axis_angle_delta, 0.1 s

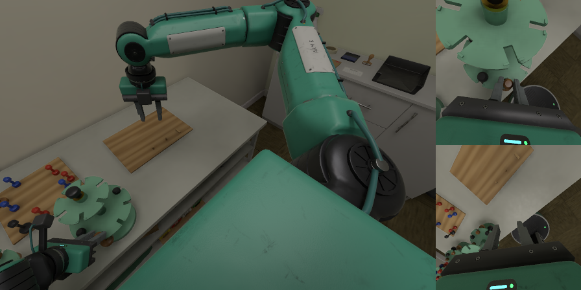R 545 -208 306, 7 8 -99, -55 -83 -11, 39. L 432 101 128, 37 -44 -82, -77 -64 0, 22. Base. Camera 109 -55 676, 44 -45 -78, -71 -70 0

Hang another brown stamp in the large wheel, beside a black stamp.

right position: 0.0 0.0 0.0
left position: 1.3 0.3 0.0; rotation: 0.01 0.04 -1.00 1.7; gripper: 1.7
base: 0.0 0.0 0.0
